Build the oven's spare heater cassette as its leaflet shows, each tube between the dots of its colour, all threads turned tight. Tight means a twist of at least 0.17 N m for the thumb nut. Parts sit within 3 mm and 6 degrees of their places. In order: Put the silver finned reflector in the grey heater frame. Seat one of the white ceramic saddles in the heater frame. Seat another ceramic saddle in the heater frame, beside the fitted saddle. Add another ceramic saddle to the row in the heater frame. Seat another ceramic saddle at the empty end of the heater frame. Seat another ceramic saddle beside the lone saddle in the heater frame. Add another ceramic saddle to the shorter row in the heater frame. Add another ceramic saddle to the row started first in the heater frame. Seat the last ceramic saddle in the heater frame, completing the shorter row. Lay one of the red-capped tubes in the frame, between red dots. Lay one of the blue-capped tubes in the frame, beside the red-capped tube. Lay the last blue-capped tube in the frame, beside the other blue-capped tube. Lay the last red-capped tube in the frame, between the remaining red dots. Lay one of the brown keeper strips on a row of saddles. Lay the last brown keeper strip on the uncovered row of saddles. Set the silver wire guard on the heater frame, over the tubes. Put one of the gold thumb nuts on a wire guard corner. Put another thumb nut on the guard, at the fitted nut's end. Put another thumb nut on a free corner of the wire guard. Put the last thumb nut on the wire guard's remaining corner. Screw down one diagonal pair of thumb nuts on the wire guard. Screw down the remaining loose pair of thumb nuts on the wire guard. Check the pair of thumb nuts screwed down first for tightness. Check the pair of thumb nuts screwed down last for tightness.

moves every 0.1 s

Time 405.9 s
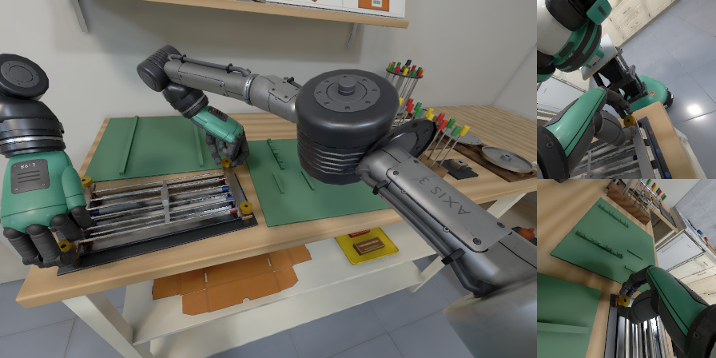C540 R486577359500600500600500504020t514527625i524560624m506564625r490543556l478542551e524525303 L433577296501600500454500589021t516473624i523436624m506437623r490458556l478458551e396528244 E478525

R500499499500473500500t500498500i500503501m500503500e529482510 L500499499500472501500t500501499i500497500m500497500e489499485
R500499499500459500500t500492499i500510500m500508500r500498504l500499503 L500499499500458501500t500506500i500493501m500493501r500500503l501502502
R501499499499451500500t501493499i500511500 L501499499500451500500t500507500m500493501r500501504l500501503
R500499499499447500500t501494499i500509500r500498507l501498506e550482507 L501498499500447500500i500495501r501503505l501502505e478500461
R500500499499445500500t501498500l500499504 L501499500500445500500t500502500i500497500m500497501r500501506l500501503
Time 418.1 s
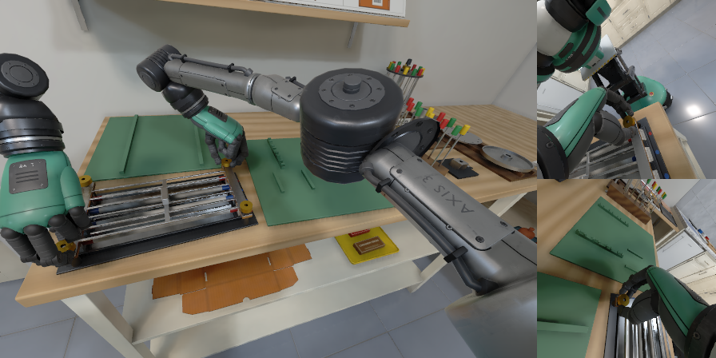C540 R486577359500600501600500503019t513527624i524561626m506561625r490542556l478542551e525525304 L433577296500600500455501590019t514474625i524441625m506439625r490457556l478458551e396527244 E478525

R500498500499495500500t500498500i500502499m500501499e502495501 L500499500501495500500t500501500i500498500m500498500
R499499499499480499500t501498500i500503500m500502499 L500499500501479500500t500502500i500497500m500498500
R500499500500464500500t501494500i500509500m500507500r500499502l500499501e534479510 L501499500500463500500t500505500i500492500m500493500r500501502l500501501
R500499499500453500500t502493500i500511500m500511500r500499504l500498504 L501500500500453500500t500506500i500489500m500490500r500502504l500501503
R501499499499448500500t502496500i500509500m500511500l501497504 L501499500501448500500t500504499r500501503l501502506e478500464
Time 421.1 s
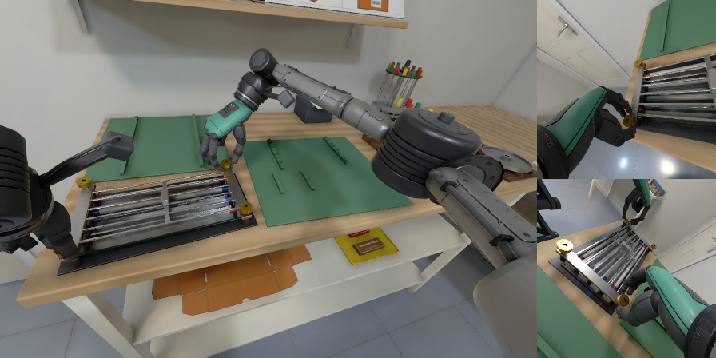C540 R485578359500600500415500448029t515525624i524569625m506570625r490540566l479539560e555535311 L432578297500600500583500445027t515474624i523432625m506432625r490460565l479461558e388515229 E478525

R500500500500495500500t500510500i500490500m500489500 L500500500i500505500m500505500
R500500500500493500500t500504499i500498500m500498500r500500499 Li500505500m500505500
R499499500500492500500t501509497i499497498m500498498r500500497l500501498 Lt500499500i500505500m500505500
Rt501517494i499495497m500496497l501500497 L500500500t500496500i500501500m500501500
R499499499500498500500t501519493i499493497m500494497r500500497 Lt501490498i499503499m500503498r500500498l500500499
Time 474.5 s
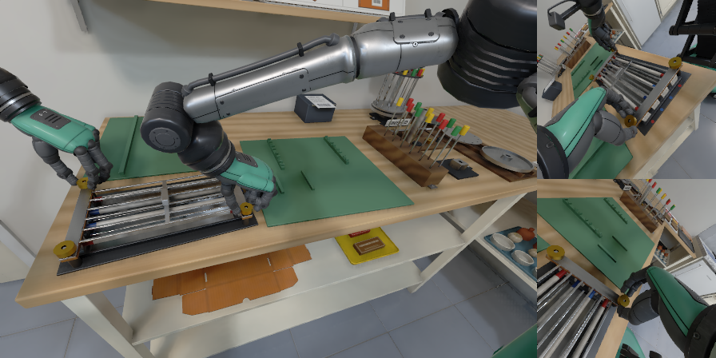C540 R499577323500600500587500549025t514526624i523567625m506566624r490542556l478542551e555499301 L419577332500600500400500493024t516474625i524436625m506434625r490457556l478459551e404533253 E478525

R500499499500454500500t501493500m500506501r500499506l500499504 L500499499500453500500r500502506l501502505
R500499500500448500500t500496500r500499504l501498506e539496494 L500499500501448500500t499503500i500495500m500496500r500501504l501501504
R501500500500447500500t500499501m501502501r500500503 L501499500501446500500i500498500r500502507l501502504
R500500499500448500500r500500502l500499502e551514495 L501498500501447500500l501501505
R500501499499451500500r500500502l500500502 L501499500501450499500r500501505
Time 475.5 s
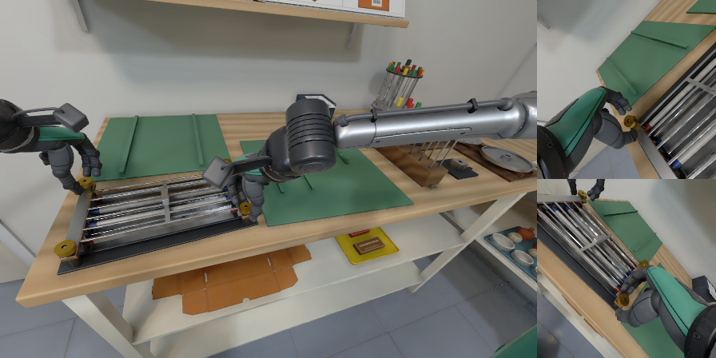C540 R499577323501600500445500583037t515520625i523572625m507573625r490540565l478540559e597513293 L419577333500600500514500401037t515479624i524428625m506427625r490460566l479461559e388521231 E478525

R500500500499456500500 L498500500500455500500
R500500500499456500500 L498500500500455500500e520492528
R500500500499456501500e501517504 L499500500499455500500
R500499500498454501500 L499499500499453500500
R500500500498451500500e487523515 L500500500499450500500
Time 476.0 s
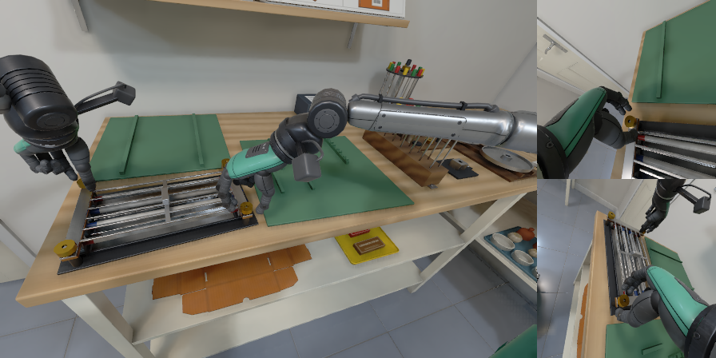C540 R499577323500600501402500519037t515520625i523572625m507573625r490540566l479539560e601521293 L418576333501600501581500441037t515479624i524428625m506427625r490460566l479461559e398518245 E478525

R500499500499448500500 L500500500499448500500
R500500500499446501500 L500500499499446500500e539507535
R500499500499450501500t500504500i500497500m500497500 L500502498499450500500t500496500i500503500m500503500
R499500500500464501500t501506499i500498500m500498499l500500499e473501515 L501502498499464500500t500495500i500502500e530504521
R500500500500479500500t500502500i501500500m500499500l500500499 L501501498499480500500t500499500i500501500m500501500
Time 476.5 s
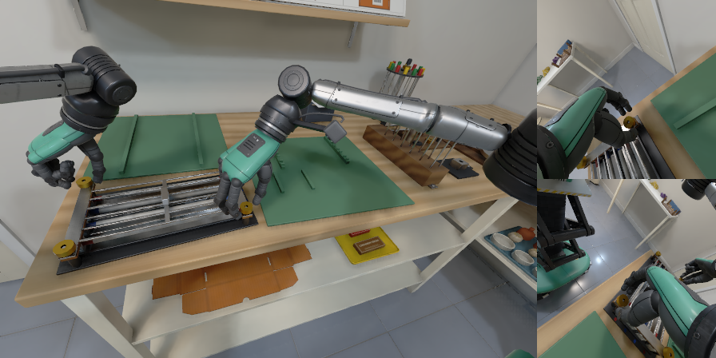C540 R499577323500600500425499434033t515523624i523570625m507571625r490540566l479539560e588527302 L418577332500600500596500529032t515477624i524429625m506429625r490460566l479461559e415521259 E478525

R501500499500491500500t500503499i500499500m500499500 L500499498500491500500t500498500i500501500m500501500
R501501498500497500500t500508498i500496499m500496499r500500498l500500499 Lt500492498i499505499m500505498r500500498l500499498
Rt500501500i499500500m499500500r499500500l500500501 Lt500499500i500501500m500501500r500500501l500499500
Rt500504500i500499500m500498500r500500499l500501500 L501500500499500500500r500500501
R499499500t500497501i500501501m500501501r500500501l500500501 Lt500502501r500500501l500500501
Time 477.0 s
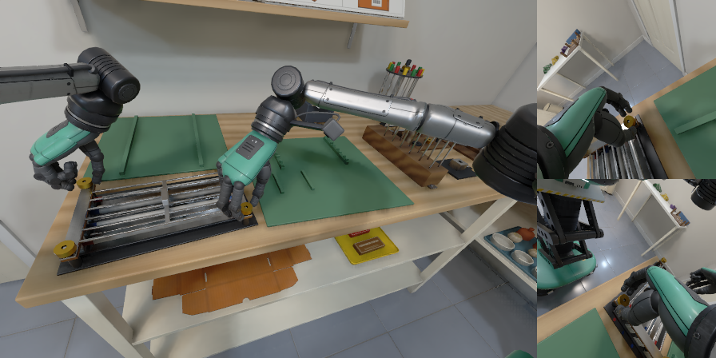C540 R499578323500600500431499427028t515527624i523569625m506569625r490540565l479539559e585527303 L418577332500600500593500537028t515475624i524431625m506432625r490460566l479461559e417521261 E478525

hold
Ri500497500m500497500 L500500500500498500500t500497500i500504500m500504500
R500500501t500499500i500492500m500491500 L500500500500493500500t500494500i500510500m500510500
Ri500495500m500495500 L500500501500488500500i500510500m500505500e511502505
Ri500495500m500495500 L500500501500486500500t501500500i500505500m500505500
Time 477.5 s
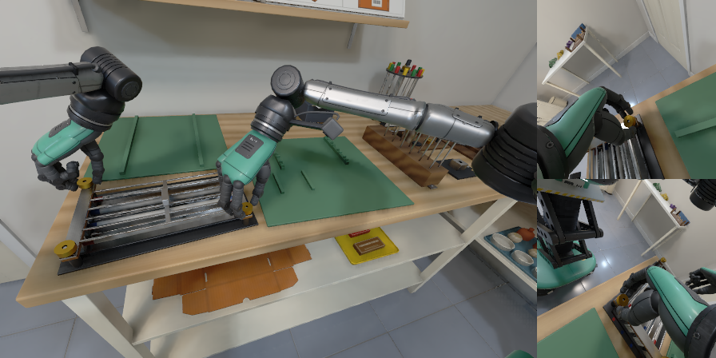C540 R499577323500600500431500427024t515525624i524564626m506563625r490540566l479539560e585527304 L418577332500600500589500545020t514473625i524438625m506438625r490460566l478461559e420522262 E478525

R500500500t500502500i500499500m500499500 L500500500500488500500t501496499i500500499m500501499
Rt500508499i500497499m500497499r500500499l500500499 Lt501488497i499502499m500505498r500500498l501500498
Rt501515496i499494498m499493497r500500497l501500497 L500499499500498500500t501482494i499506497m500508496r500500497
Rt502521494i499490497m499490496 Lt501482495i499507498l501499497
R500499500500508500500t502519494r500500497 L500499500500508500500t501484496m499508497r500500497
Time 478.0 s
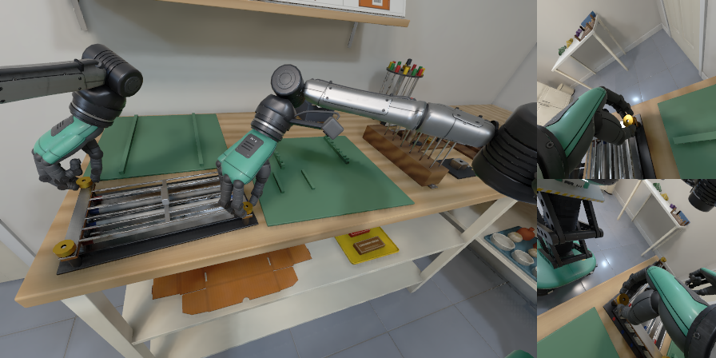C540 R499577323500600500431500428017t515529624i524561625m506561625r490540563l479539557e585527303 L418577332500600500584500554016t516470624i524440624m507438625r490460564l479460557e423523264 E478525

R500499499501528499500t501519494i498489497m500490496r500500497l501500497 L499499500500530500500t501486496r500500497l501500498
R500500499501546499500m500490496e534495481 L500499500500549500500t500487496i499505498l500500498e462482474
R500500499501554500500r500500497 L500499499500557500500t500485495i499505498m500508497r500500497l500500498
R500500500500554501500t503519494r500500497l500500498 L500499500500557500500t500483495i499506498m500508497l500500498e460485465
R500500500500551501500 L500499500500554500500t500480494i498508498m500509497r500499497l500499498
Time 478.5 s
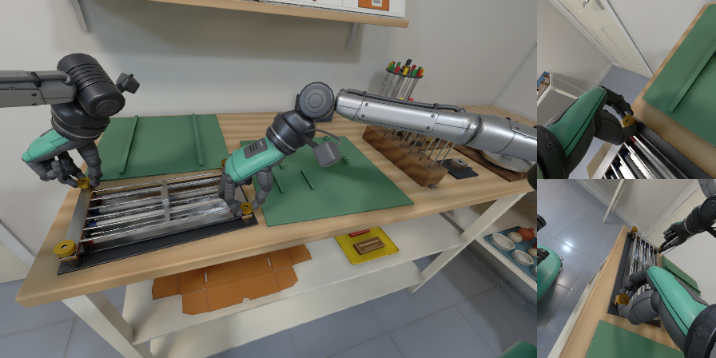C540 R499578323501600500400500492016t514530624i524560625m506560625r491540560l479539554e599526295 L418577333500600500598500480016t516470624i524441624m506439625r490460560l479460554e406516252 E478525

R500500500501548500500 L501499500500551500500t500479493m500509496r500499497l500499498
R499501500501547500500t504519494r500501498l500501498 L501499500500550499500l500499498e469501465
R499501500500547500500 L500499499500549499500t500480493i499508497m500510495r500499498l500499498
R500500500500548500500 L500500499500550500500
R500500500501549500500r499501499l500501499 L501500500500552500500e480510472
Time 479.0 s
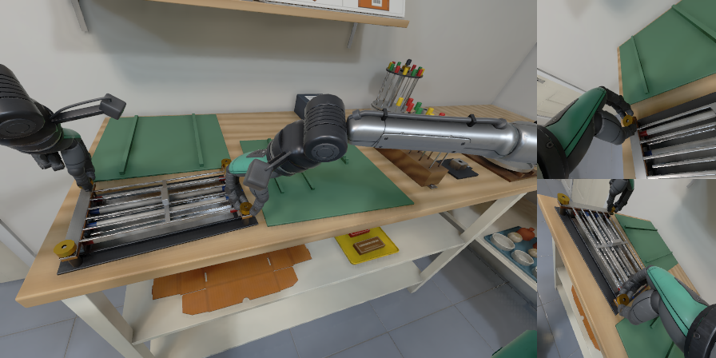C540 R499577323500600499427500569015t514529624i524560625m506560625r491540557l479540552e601523293 L419577333500600499547499412015t516470624i523441625m506439625r490459556l478458551e391518236 E478525

R500500500501549500500 L501500500500552499500t499481494m500510496r500498499
R500500500501547499500 L500499500501549499500
R499500501500545499500i498490496r500502499l500501500 L500499500501546499500
R499500501500544499500e456489519 L500499500501546500500
R500500500500544499500e454485515 L500499501500546500500e503530513
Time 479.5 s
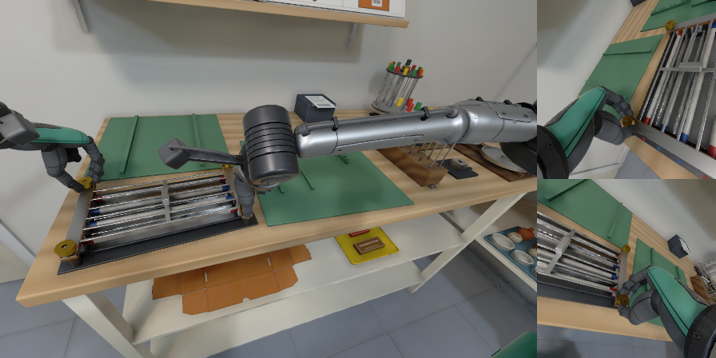C540 R499577323499600500500500600015t513529624i524560625m506560625r490542556l478541551e584517302 L419577332500600500463500407015t515470624i524441624m506439625r490457556l478458551e387525230 E478525

R500499501500546499500t506520494m500492497 L500500501500548500500
R500499500500550499500e451483508 L500500501500553500500
R500500500500553499500e448471500 L500500501500556500500
R500500500500552499500e450465493 L500500501499555500500
R500499501500549499500t505518495i498491497e459470490 L500500501499551500500t498482494i499506498m499507497
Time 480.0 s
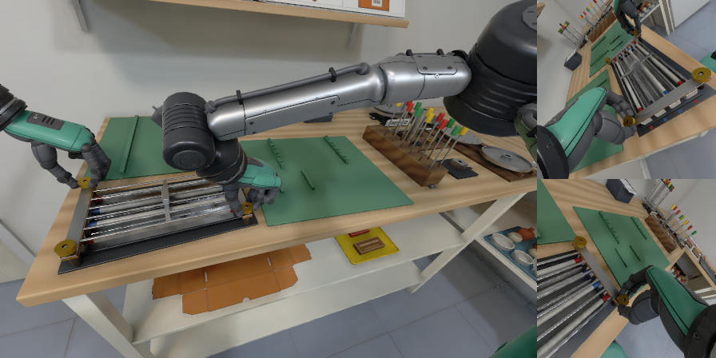C540 R499578323500600501577500564015t514530624i524560625m506560625r490543556l478542551e561506305 L419577332500600501404500473015t517471624i524441625m507439625r490457556l478458551e397534247 E478525

R500499501500538499500t505515495i498492497m500493497 L500500501499540500500t498485495i499505499m499506498
R499499501499526500500t504512497i499494498m500495498e483492496 L501500501499526500500t498489497i499504499m500504498
R499499501499513500500t501505499i500498499m500498499 L501499501499513501500t499496499i499502499m500502499
R499498501t500499500i500501500m500501500 Lt500501500i500500499m501500499
R499498501i500501500 L501499501t499501500i500499500m500499500
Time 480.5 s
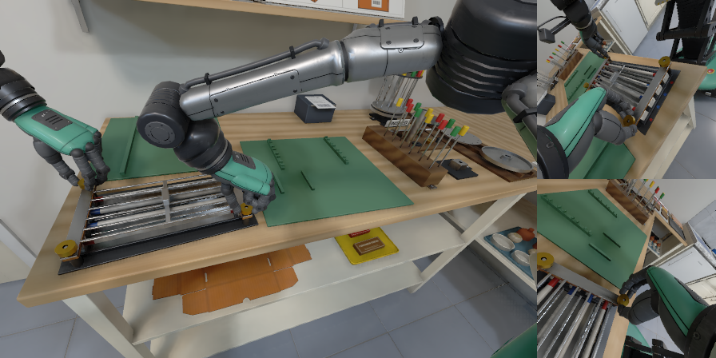C540 R499578323500600501596500529018t514528624i524561625m506561625r490543556l478542551e552501303 L419577332501600501401501514018t518472625i524440625m506438625r490457556l478458551e413533260 E478525

R499498501499498500500t500499500i500502500m500501500 L501499501499498501500t499501500i500499500m500498500
R500499500499485500500t500498500i500503500m500501500 L501499501500485501500t499502500i500498500m500497500
R500499500499471500500t501495500i500506500m500505499r500500501l500500501 L501499500500471501500t499504500i500494500m500494500r500501501l500500501
R500499499500461499500t501491500i500510500m500511499r500500503l501498503e520491495 L500498498500461500500t498507499i500490500m500491500r500502504l500502504
R500499499500454500500m500509500r500497505l501498505 L500498499500454500500l500501503
